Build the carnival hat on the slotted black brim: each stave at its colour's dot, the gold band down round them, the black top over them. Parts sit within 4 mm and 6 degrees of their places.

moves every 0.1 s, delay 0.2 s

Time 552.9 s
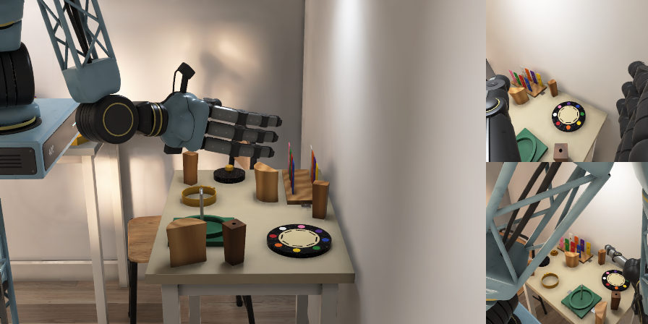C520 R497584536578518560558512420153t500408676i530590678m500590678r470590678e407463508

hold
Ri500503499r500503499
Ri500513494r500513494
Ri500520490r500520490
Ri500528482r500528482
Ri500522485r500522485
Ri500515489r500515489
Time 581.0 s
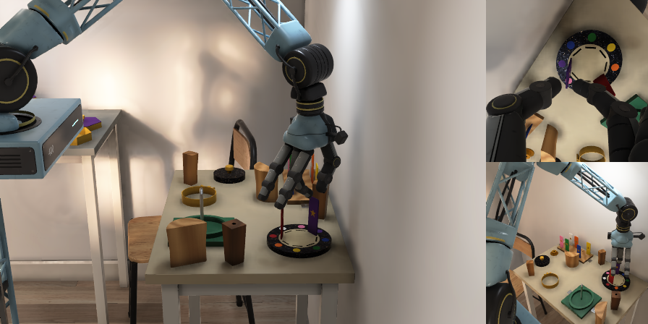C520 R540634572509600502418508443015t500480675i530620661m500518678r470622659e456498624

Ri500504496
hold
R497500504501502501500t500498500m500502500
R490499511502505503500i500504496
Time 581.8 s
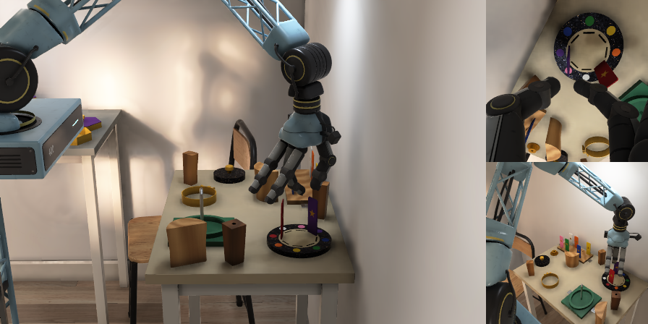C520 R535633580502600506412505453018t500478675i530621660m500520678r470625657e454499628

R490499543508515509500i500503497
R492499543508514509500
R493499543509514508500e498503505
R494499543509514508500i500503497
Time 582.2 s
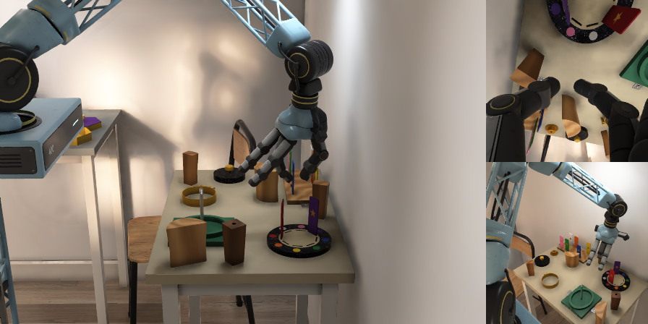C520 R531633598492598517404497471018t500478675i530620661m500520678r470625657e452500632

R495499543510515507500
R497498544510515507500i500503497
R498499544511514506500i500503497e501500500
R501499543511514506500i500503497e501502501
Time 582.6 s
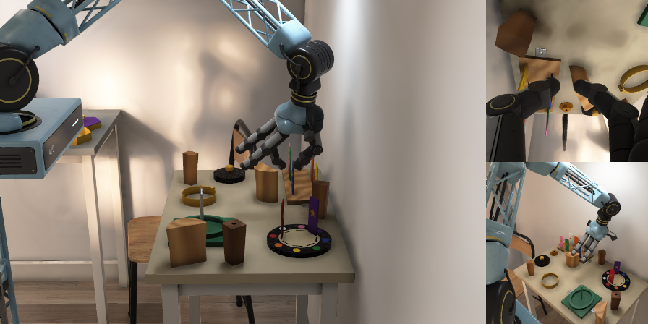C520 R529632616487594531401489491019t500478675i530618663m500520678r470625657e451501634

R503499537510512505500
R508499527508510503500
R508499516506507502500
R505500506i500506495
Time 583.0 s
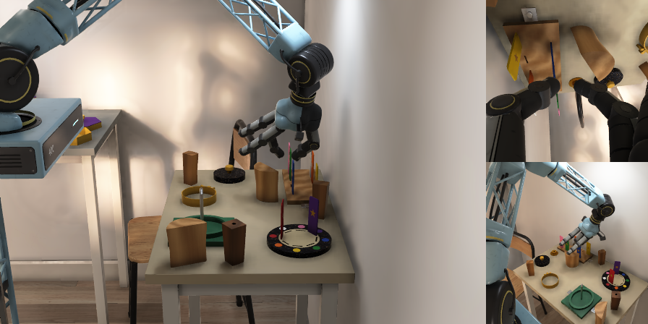C520 R530632631487589544402483506019t500478675i530616665m500520678r470625657e452501634

hold
R500500500
Ri500505496
R501501499i500505496
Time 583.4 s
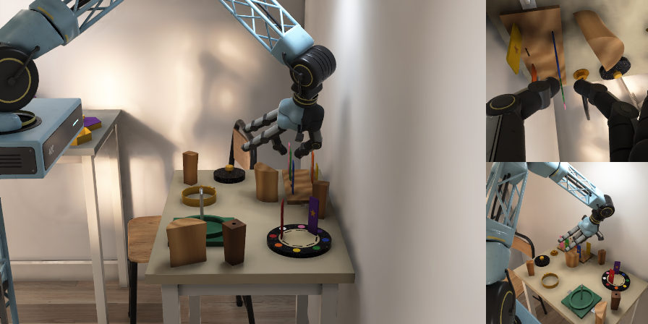C520 R531632633488587547402482508019t500478675i530618663m500520678r470625657e453502633

R504506498i500505496
R507512497i500504496
R506516498500499500500
R503515499t500501500m500498500
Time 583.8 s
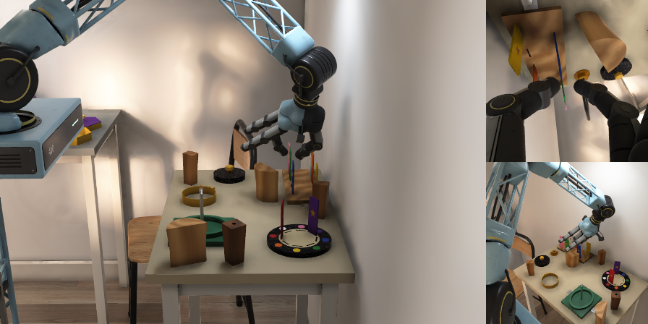C520 R533634633488587547402482508019t500478675i530623659m500520678r470625657e455504633

R500513499t500504500m500495500
R499511499e502507504
Rt500504500m500495500
R500502501t500504500m500495500
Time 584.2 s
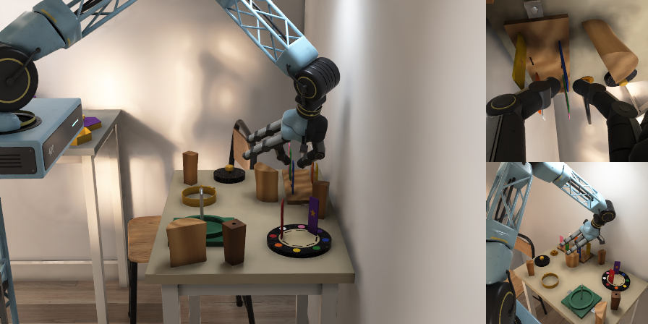C520 R533640632487587547402482507013t500481675i530624657m500516678r470625657e457508633

Rt500504500m500495500
Rt500504500m500495500
Rt500504500m500495500
Rt500504501m500496500
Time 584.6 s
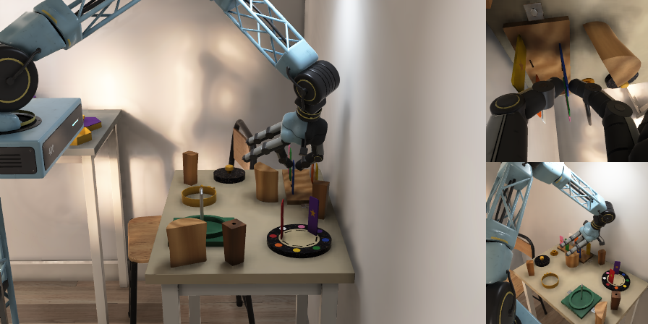C520 R533640632487587547402482507003t500485675i530624657m500511678r470625657e458508633

Rt500501500m500497499
Rt500504498i500497503m500491496r500498502
Rt500508496i500493506m500485493r500494505
Rt500509495i500493506m500484492r500491508
Rt500510495i500492506m500484492r500491507
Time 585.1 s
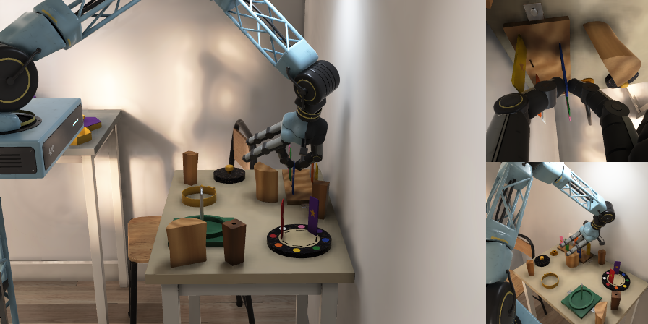C520 R533640632487587547402482507000t500486676i530623658m500509678r470624658e458508633

R500498500t500510496i500492506r500492506
R500493499i500492506r500492506
R501488499i500492505r500492505
R502484499i500492505r500493505
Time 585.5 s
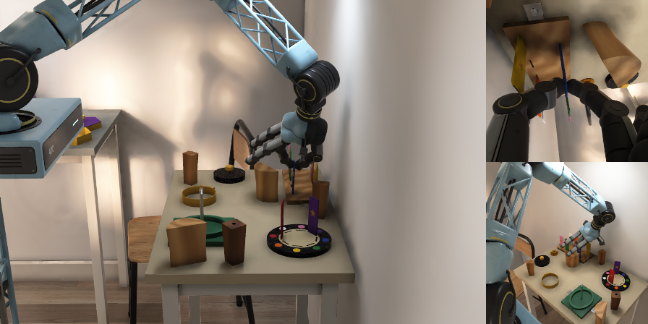C520 R533640632487587547402482507000t500487675i530614666m500508678r470613666e457508633

R502482494500500499500i500492505r500496502
R501481483500501497500i500492505r500496502
R499479469500501495500i500492504r500499500e493481490
R497477457499501493500i500495502r500496502e492478487
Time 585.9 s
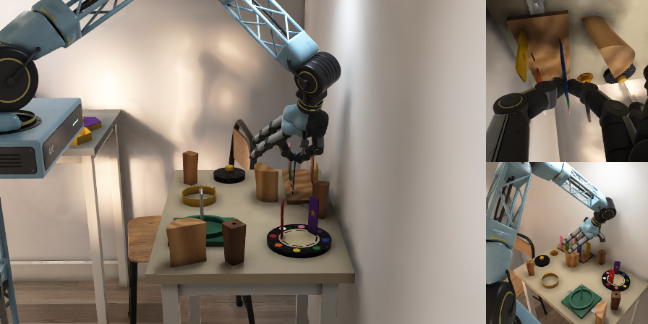C520 R534634631488588547402483507000t500487675i530604672m500508678r470606672e455503631

R496477450499501493500i500497501r500495502e493477483
R496478446499501493500i500496501r500495503e495477478
R497479444499501492500r500495502e497478477
R496480444499501492500m500485493r500496502e498480476
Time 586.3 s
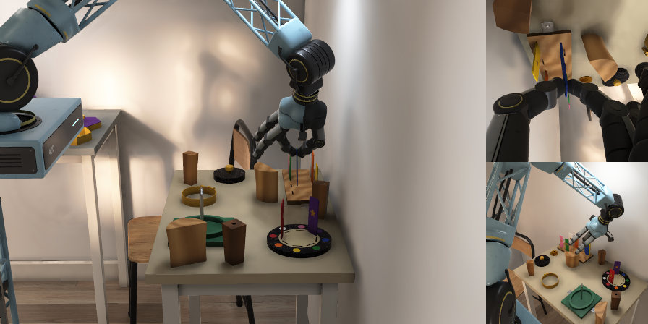C520 R533625613498589546401492509000t500487675i530598675m500508678r470601674e453494624

R496481444499501493500e499482476
R496482443499501493500r500497501e500484475
R497484444498501492500e500485475
R496486445498501492500e501488475
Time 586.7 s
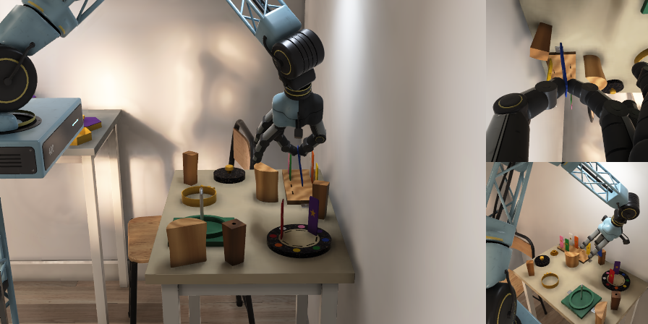C520 R532617591508589546401503511000t500487675i530594676m500508678r470596676e452486614

R497491452499501494500e504492477
R498497463499500496500e506497482
R499501478499500497500e505500490
R499502491
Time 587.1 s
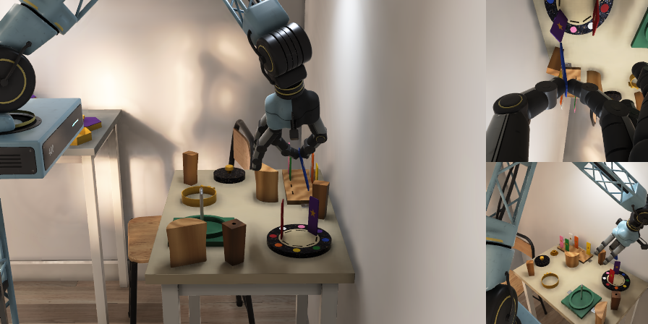C520 R530612570518588544402514512000t500487675i530594676m500508678r470594676e453482605

hold
hold
hold
R500510499501504503500
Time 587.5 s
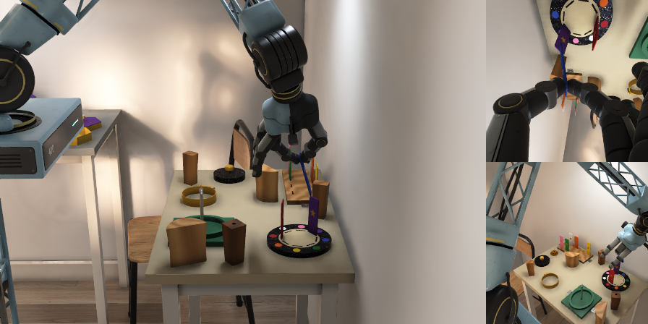C520 R530612566519588543402516512000t500487675i530594676m500508678r470594676e454482604

R500520498501506505500
R503529498501505505500
R506532498e521523500
R508537498e523527500
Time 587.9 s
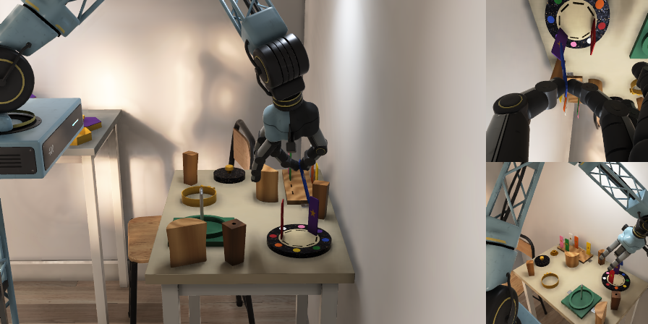C520 R531619565517588543402511518000t500487675i530594676m500508678r470594676e458487604

R509540498e523528499
R508533498e519523498
R505523498e513516499
R503511499
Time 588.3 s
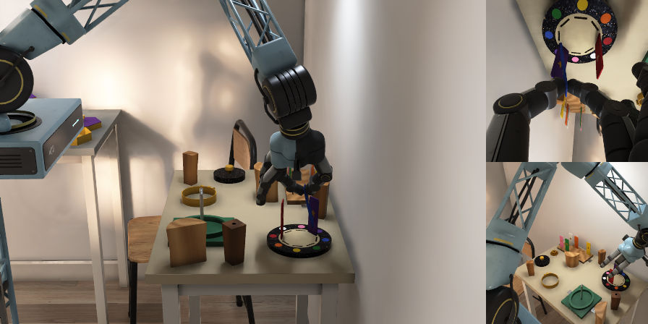C520 R534634565517588544402510518000t500487675i530594676m500508678r470594676e467498603

hold
R500500500
hold
hold
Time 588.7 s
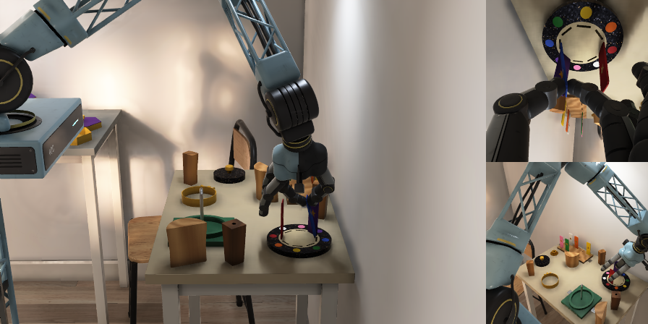C520 R535637564517588543402510518000t500487675i530594676m500508678r470594676e469500603

R501500501
R501501501
R501503501
R501503500
R501503500
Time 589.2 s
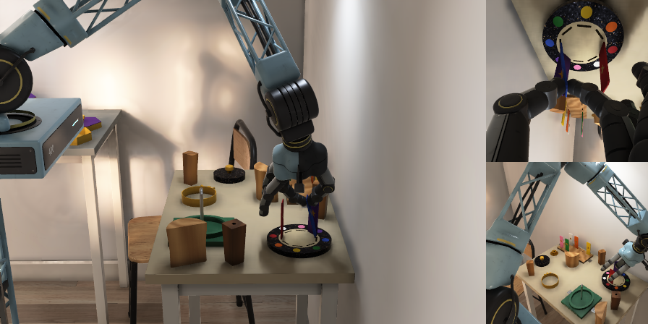C520 R535638565517588543402510518000t500487675i530594676m500508678r470594676e469500603

R501503499
R500504499
R500504499
R500503500
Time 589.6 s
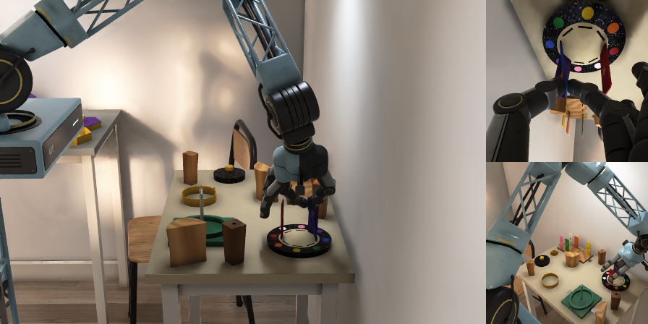C520 R535639565517588543402510518000t500487675i530594676m500508678r470594676e470501603

hold
hold
hold
R503501500
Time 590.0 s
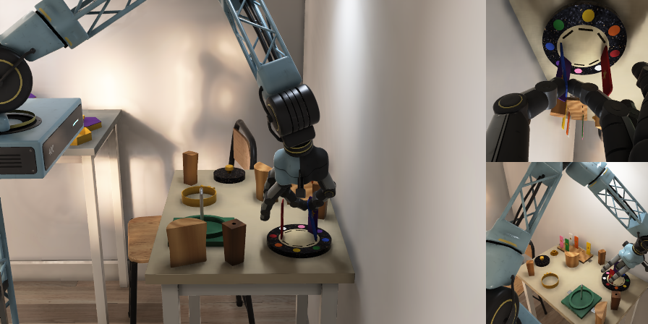C520 R535640565517588543402510518000t500487675i530594676m500508678r470594676e470502603

R507501499t500508497m500488495
R509502499t500507497m500490496
R509502499t500506498m500491497
R509502499t500505498m500492497
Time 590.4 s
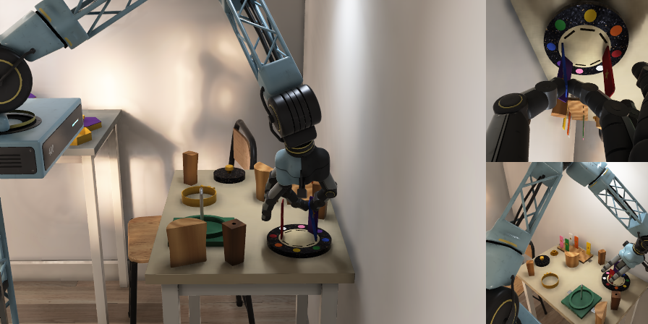C520 R537640564517588543402510518000t500487675i530594676m500508678r470594676e471503602

R508501499i500501500m500493497r500501499
R506500499t500505498i500503499r500503499
Ri500504498m500494498r500504498
Ri500505498r500505498
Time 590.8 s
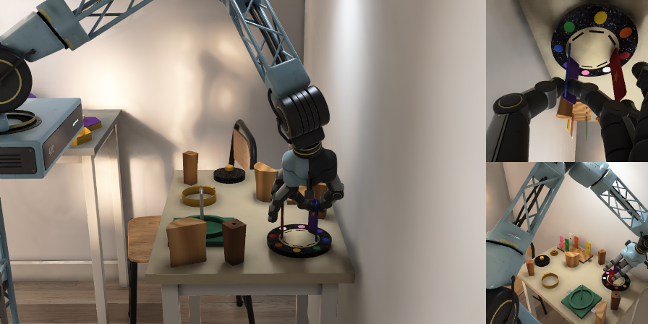C520 R540641564517588543402510518000t500487676i530595676m500508678r470594676e472504601

Rt500504498i500505498r500505498
Ri500504498m500494498r500504498
Rt500503499i500501499m500496499r500501499
Rt500501500i500498501m500499500r500498501
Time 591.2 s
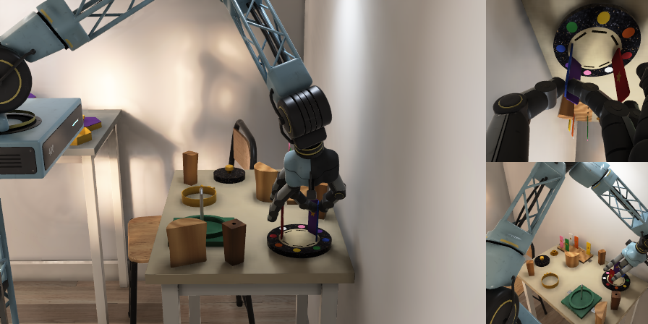C520 R541641564517588543402510518000t500486676i530601673m500509678r470601674e472504601

R500499500t500499500m500501500r500497501
Rr500498501
R500500500t500499500m500501500
Rt500499500m500501500
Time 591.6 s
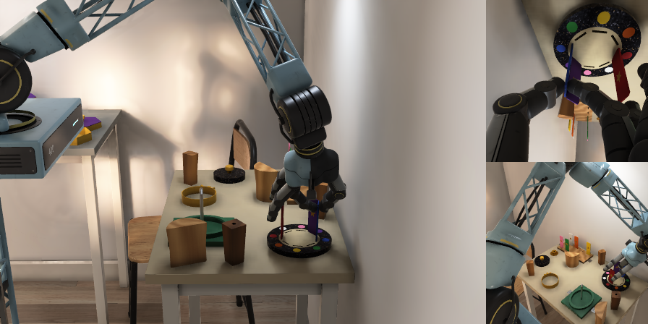C520 R541640564517588543402510518002t500485676i530600674m500510679r470599674e472504601

R500499500t500496500m500504500
R500495500t500493500i500510494m500508500r500511494e498499503
R500490500t500495500i500516490r500518489e496496504
R500484500i500519488r500519488
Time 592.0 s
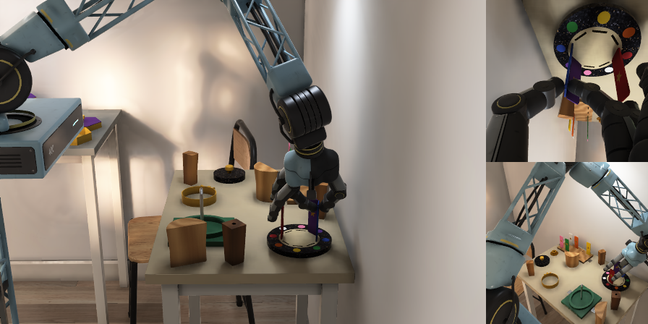C520 R541640564517588543402510518006t500483676i530599674m500512679r470599674e472504601

R500483500t500500499i500516489r500514490
R499489499t500501500i500510492r500510492
R499496500i500506495m500500499
hold
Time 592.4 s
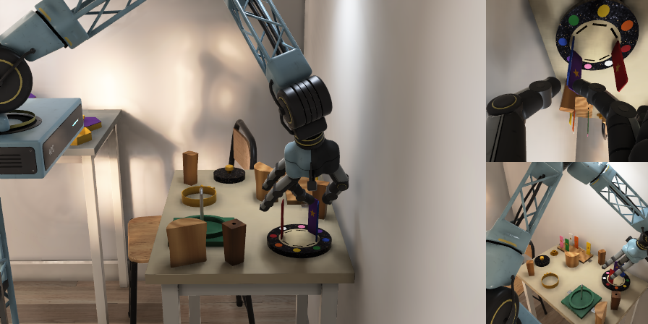C520 R541634564517588543402510518016t500480676i530620661m500518679r470619662e470500602

Ri500502498r500502498
hold
R498496501499500499500
R494489504497500498500
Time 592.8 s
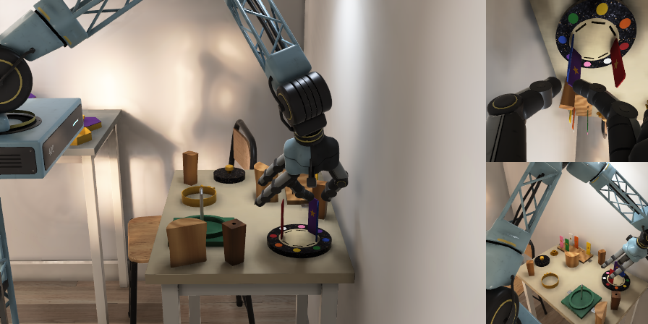C520 R540634564517588543402510518015t500480676i530624657m500518678r470624657e470500602

R486484510495500497500
R478483518493500496500e468475528
R474485524491501495500
R473489528491500495500
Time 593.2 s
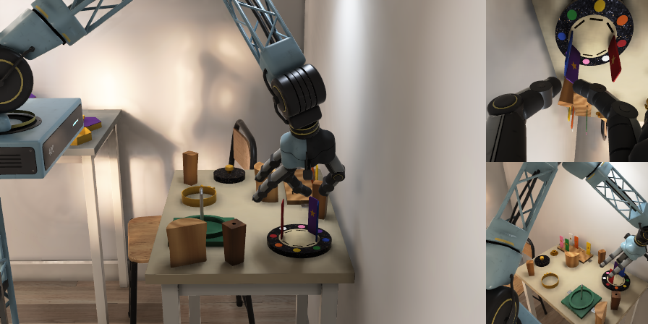C520 R537630566520590539403514517015t500480676i530624657m500518678r470624657e462493608

R477494526492500496500
R483498521493500497500
R490499514
R496500507498500499500
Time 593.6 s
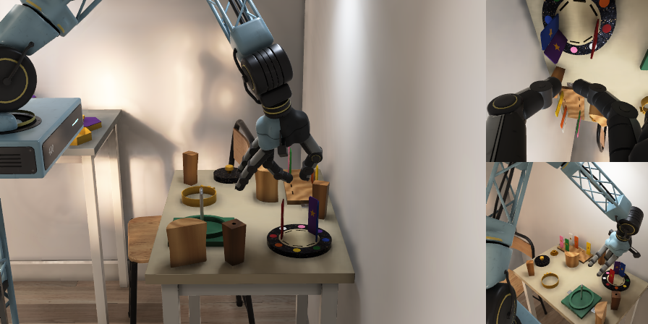C520 R527626577526592529404523516015t500480676i530624657m500518678r470624657e447484619

R500500501
hold
hold
Rt500499500
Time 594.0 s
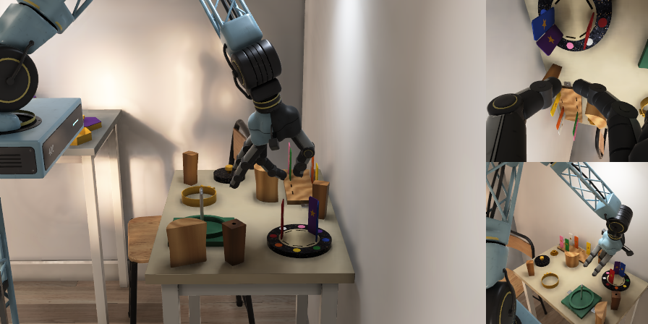C520 R526626579528592526404525515015t500480676i530624657m500518678r470624657e445483620

Rt500487504i500495504m500512504r500495504
Rt500466508i500484513m500531506r500484513
Rt500445505i500475517m500554505r500476517
Rt500441498i500473516m500550500r500473516
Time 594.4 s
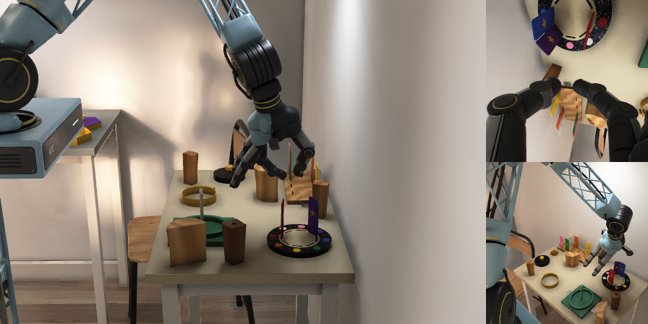C520 R526626579528592526404524515026t500475678i530622659m500524680r470622659e445483620

Rt500457494i500479511m500537496r500479511
Rt500475493m500525493
Rt500486494
hold
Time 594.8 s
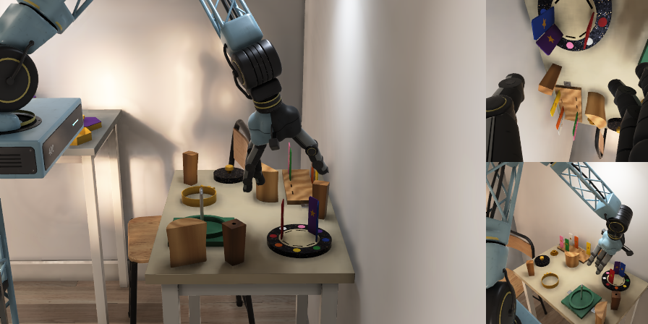C520 R526626579528592526404524515140t500416680i530594677m500579682r470594677e445483620

R500500501t500498498i500497500m500500499r500497500
R500499505499500499500t500504499i500494500m500495500r500494500e496501507
R501499509498500499500t500508500i500492500m500491500r500491500
R501499512497500499500t500510500i500491500m500490500r500490500
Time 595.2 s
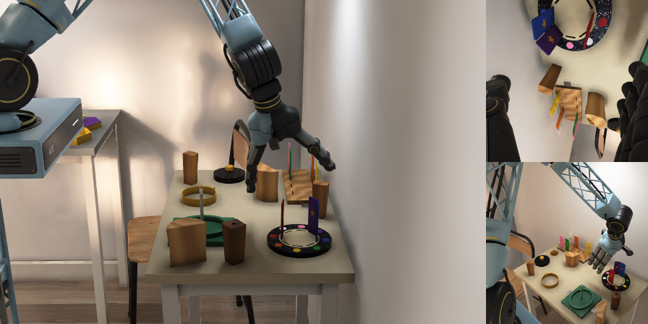C520 R526626579528592526404525515153t500409676i530589678m500589678r470589678e445483621

R501499512497500498500t500510500i500490500m500490500r500490500
R501499511498500498500t500509500i500489500m500490500r500490500
R501499511498500498500t500507500i500490500m500489500r500489500
R502499512497500498500t500506500i500490500m500489500r500489500
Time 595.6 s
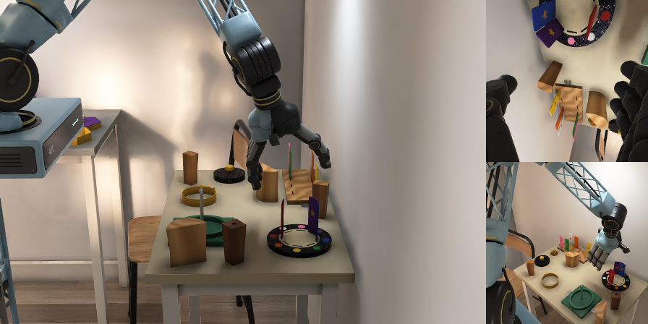C520 R526625584530593523405527514132t500420676i530577679m500576679r470576679e441483625

R502499512497500498500t500506500i500490500m500489500r500489500
R502499512497500498500t500507500i500490500m500489500r500489500e491502512
R503500510t500508500i500490500m500489500r500489500e492503512
R503501511498501499500t500509500i500489500m500489500r500489500e492503511
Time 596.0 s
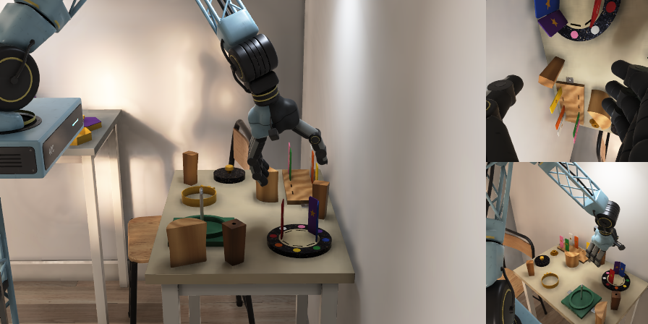C520 R527625589532593519406530513112t500428677i530564679m500563678r470563678e438483629

R503500511497501498500t500509500i500489500m500489500r500489500e492501509
R503500512497500498500t500510500i500489500m500488500r500489500e491501510
R503500512498500498500t500510500i500489500m500488500r500488500e493502509
R503501511498500498500t500510500i500489500m500488500r500488500
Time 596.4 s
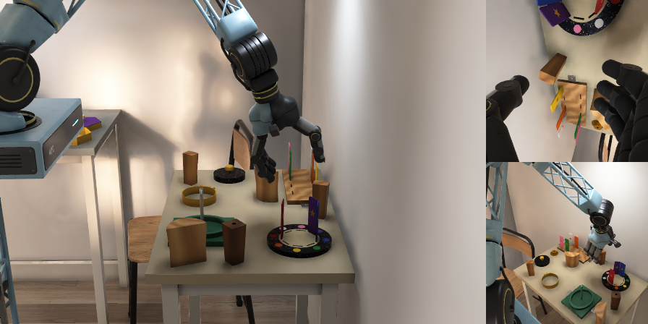C520 R529625593534593516406533513090t500437677i530552679m500550678r470550678e434484633

R503500511497500498500t500510500i500488500m500488500r500488500
R503500511497500498500t500509499i500488499m500488499r500488499
R504500511497500498500t500510499i500488499m500488499r500488499
R504501511498500498500t500511500i500488500m500488500r500488500
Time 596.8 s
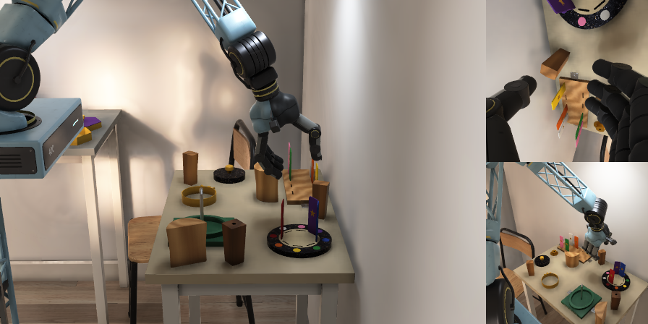C520 R530625598537592512407535511065t500448677i530538679m500536679r470537678e432485637

R504501511498500498500t500512500i500488500m500490500r500489500
R504501511498500498500t500512500i500494500m500496500r500496500
R504501510497500498500t500512500i500495500m500496500r500496500
R504501510497500498500t500512500i500497500m500498500e494507512
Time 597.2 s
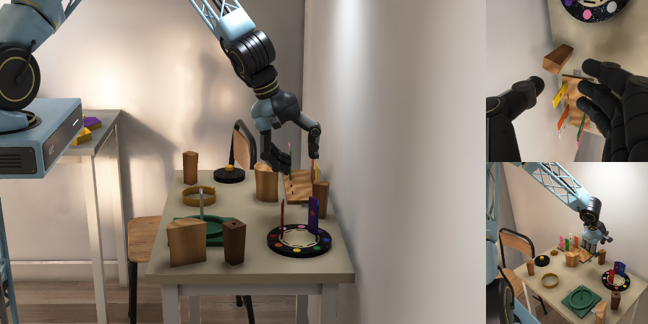C520 R532626602539592510408538510040t500460676i530524678m500523678r470523678e429486640

R504501511497500498500t500513500i500497500
R504502511498500498500t500502500m500498500r500498500
R505502511498500498500t500503498i500497499m500498499r500497499
R505502510498500498500t500503500i500499500m500500501r500499500
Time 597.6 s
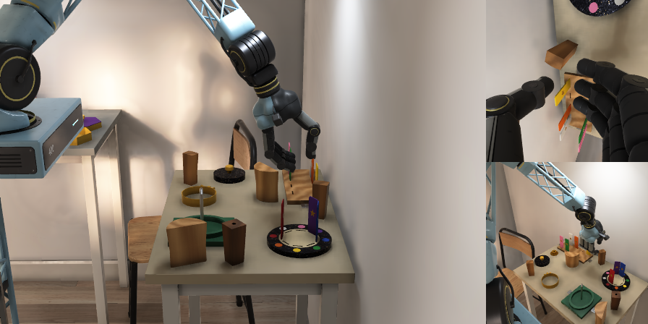C520 R533626607541591506409541509024t500473676i530521678m500520678r470521678e427488644

R505502511497500498500t500502500m500499500
R504502510497500498500t500504500i500499500m500499500r500499500
R505502510498500498500t500501500i500501500m500501500r500501500
R505502510498500498500i500501500m500501500e495508510
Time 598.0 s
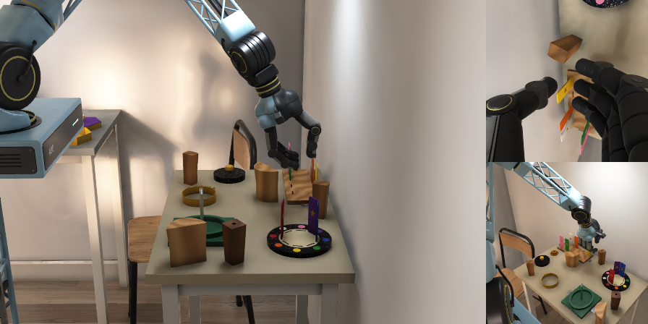C520 R536627611543590503410543507022t500475676i530520678m500519678r470519678e425491647

R505502510498500498500t500502500i500501500e494509511
R505502510497500498500
R505502510498500497500
R505503510498500497500
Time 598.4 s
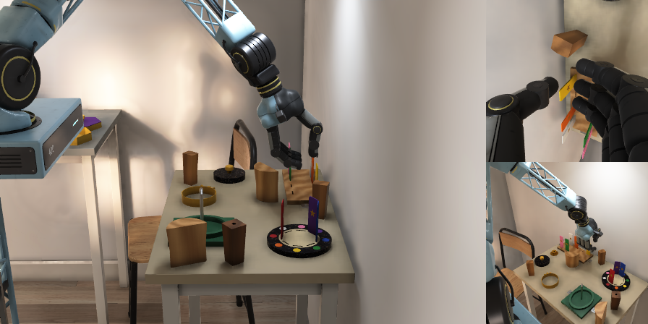C520 R538628615546589500411546506020t500477676i530520678m500520678r470520678e423494651

R505504510498500498500
R505504510497500498500
R506504509497500498500
R506504509498500498500
